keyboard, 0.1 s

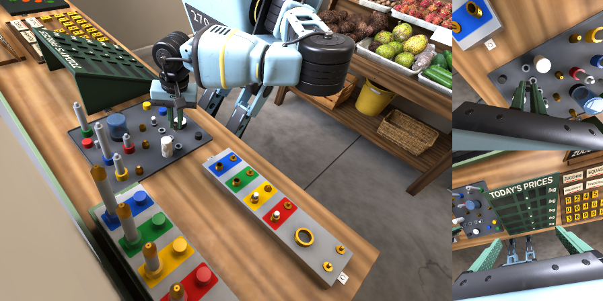R -381 202 837, 0 100 0, -69 0 72, 110. L -81 490 535, 0 100 0, -100 0 -5, 12. Base. Camera 575, 9 73 67, 99 -12 0

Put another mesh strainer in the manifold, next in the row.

L> d17 r3 s15 e2 x3
